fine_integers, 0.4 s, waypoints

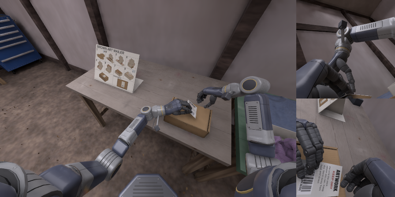R 495 -312 152, -5 9 -99, 86 51 0, 26, tips 15 27 124, 21 68 125, 4 68 125, -12 68 122, -27 70 109. L 454 -230 134, 4 -93 -38, -2 38 -93, 0, tips 15 -40 123, 20 -50 125, 4 -51 125, -12 -49 121, -28 -49 109. Base. Head 0 48. Camera 112 -2 624, 67 0 -75, 0 -100 0
49490,-31192,15215,-15093,-26473,-840,2596,1479,2661,12449,2060,6761,12510,376,6753,12485,-1241,6780,12200,-2733,6987,10901,45417,-23025,13414,-599,25867,-17416,0,1489,-3974,12324,2047,-5031,12498,359,-5135,12495,-1247,-4926,12069,-2800,-4947,10941,0,0,0,4,8385

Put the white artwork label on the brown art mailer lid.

49690,-30792,15015,-15102,-26472,-854,2502,1473,2644,12451,2036,6728,12564,378,6765,12462,-1243,6773,12203,-2738,6997,10899,45416,-22625,13014,-585,25879,-17401,0,1678,-4893,12014,1978,-4372,12154,394,-4806,12337,-1245,-4911,12062,-2792,-4944,10942,4,4,-1,-19,8377
